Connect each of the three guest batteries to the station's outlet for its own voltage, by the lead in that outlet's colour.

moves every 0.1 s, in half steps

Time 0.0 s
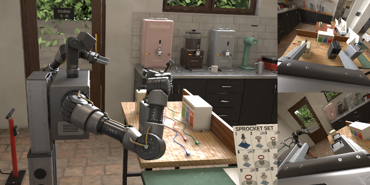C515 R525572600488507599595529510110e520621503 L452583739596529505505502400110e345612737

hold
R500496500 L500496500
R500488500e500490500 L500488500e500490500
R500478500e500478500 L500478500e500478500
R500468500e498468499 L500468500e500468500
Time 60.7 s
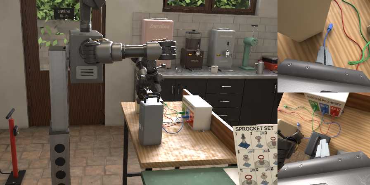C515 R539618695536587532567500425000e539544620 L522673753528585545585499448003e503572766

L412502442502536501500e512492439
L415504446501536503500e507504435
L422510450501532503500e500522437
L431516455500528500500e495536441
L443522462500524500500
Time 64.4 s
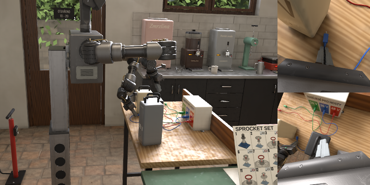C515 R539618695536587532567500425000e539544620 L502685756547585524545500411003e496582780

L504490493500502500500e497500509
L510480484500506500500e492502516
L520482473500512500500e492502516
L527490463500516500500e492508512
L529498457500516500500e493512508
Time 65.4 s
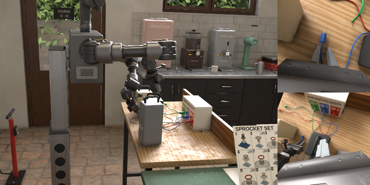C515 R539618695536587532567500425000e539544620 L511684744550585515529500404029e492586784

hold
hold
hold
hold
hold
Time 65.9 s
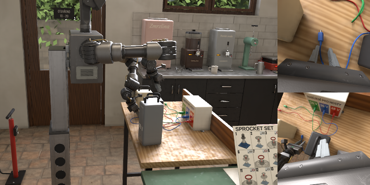C515 R539618695536587532567500425000e539544620 L511684744550585515529500404029e492586784

L501498503500496500500
L504494508500490500500e491512508
L507494511500486500500e486520510
L509494516500484500500e487518508
L515496518501482498500
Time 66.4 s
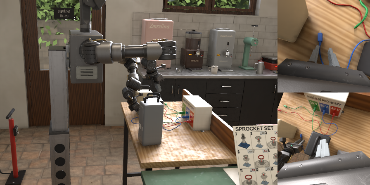C515 R539618695536587532567500425000e539544620 L513682747549585520539500408029e490589786

L521498520501482498500
L525502519501486498500
L527506520503490499500
L520508515503494499500
L514508509501496498500
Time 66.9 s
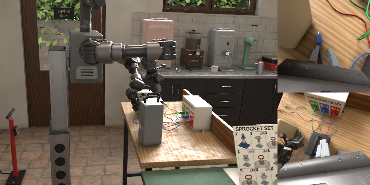C515 R539618695536587532567500425000e539544620 L519683751547584526549500413029e490589786

L507506504
hold
hold
L500498500500500500471
hold
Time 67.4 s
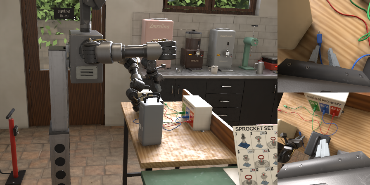C515 R539618695536587532567500425000e539544620 L519684752547584527549500413029e490589786

L500500500
hold
hold
hold
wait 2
L500500500500500500527
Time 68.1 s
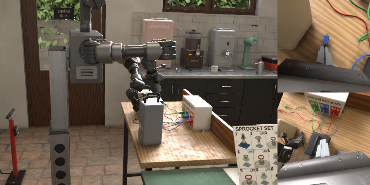C515 R539618695536587532567500425000e539544620 L519684752547584527549500413003e490589786

hold
hold
hold
hold
hold
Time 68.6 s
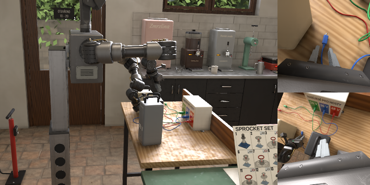C515 R539618695536587532567500425000e539544620 L519684752547584527549500413030e490589786

L497488497
L489466494
L481450487e518478483
L470444481e536460462
L467448480e545448442
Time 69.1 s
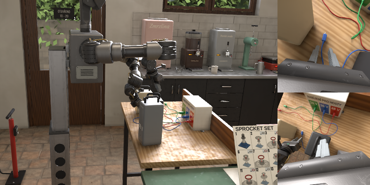C515 R539618695536587532567500425000e539544620 L515673749548584526549499413030e494584782

L468460483e546442433
L479474488e534454444
L491488497e519474470
hold
hold
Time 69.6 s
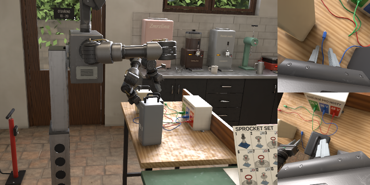C515 R539618695536587532567500425000e539544620 L511669747548584526549500413030e500575772

hold
L512502508500502500500e500488513
L524506517500504500500e494484530
L534520524500504500500e487494544
L540534526500504500500e481508549
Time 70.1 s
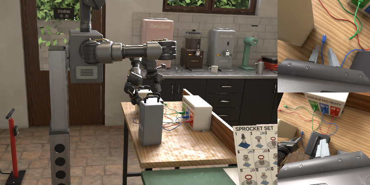C515 R539618695536587532567500425000e539544620 L516672750548584526547500412030e499574777

L542542527e471530555
L540542524e466538556
L531540519498502499500e472530539
L527534513e478524528
L520526509500502500500e482522521
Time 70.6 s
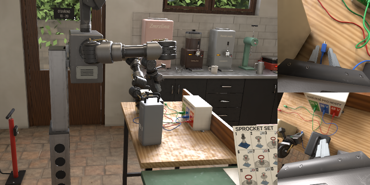C515 R539618695536587532567500425000e539544620 L526682756548584525546500411030e493581788

L513520506e485520514
L507508504
hold
L500500500
hold
hold
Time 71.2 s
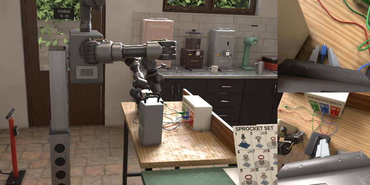C515 R539618695536587532567500425000e539544620 L527684756548584525545500411030e491584789

L500500500500500500470
hold
hold
hold
hold
hold
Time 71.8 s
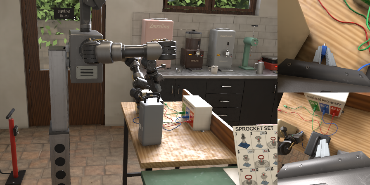C515 R539618695536587532567500425000e539544620 L527684757548584525545500411015e491584789

R499520497e500502500 L497484497
R499540497e501508504 L496470494498502499500
R498546499e502520507 L496462488497502497500
R498542499 L494464481495504496500
R500534500 L487464464491508495500
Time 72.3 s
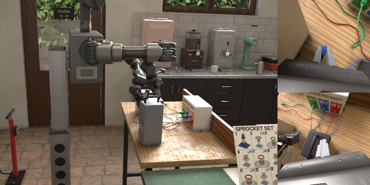C515 R538627695536587532567500425000e539547621 L526677754550584522544497410015e491580791

R501526498 L477464444486512493500
R498516499 L463468424478516490500
R498510499 L451470414474518491500
R497506501 L442472410471516492500e488506517
R500506500 L436474410471514492500e487510513
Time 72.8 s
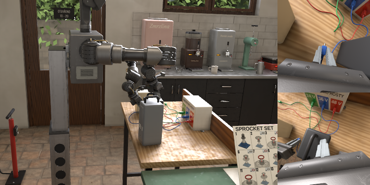C515 R538632695536587532567500425000e540552621 L516669735558582498531476408015e489580794

R500508500 L436480408475512493500e493522502
R501508498 L439488405477512494500e488536492
R500510500499500502500 L446498403482508496500e498548470
R500514500 L455508402486506497500e521534431
R500518500 L471520399489506496500e537524405
